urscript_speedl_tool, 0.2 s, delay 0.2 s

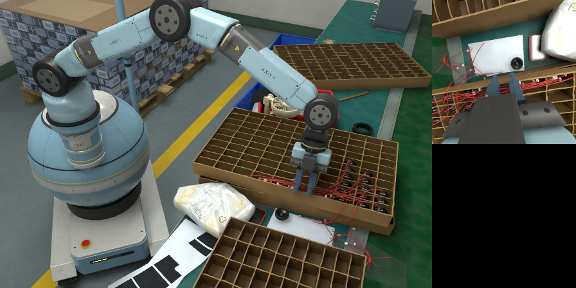R 236 715 670, -11 95 -29, -93 0 37, 24. Camera 823, 0 64 77, 100 0 0

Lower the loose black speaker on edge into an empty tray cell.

speedl(in_tool([-0.025, -0.001, -0.005, 0.00, 0.00, 0.00]), a=5)
rq_move(190)
